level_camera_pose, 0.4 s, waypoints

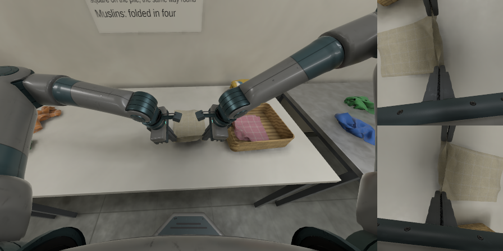R 76 480 348, -21 95 24, 0 -24 97, 2. L -68 484 344, 24 94 25, 5 25 -97, 2. Base. Head 0 49. Camera 576, 0 75 66, 100 0 0
R519620337479595524500476597002 L483621336524594525505525403002 B500500500 E500500

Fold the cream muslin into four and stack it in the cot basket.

R519633328469592523502476597004 L483634327524594525505525403000 E500499
